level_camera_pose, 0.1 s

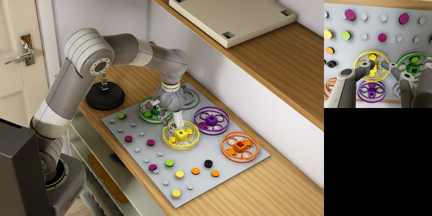R 69 1196 1247, 1 100 0, -58 0 82, 15, tips 0 -20 176, 30 125 157, 0 18 178, -30 125 157. Base. Camera 1283, 3 67 74, 100 -4 0
R517799562501600500442500582015t500500500i500500500m500500500r500500500 B500500500

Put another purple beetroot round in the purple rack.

R507800557500600500442500582016
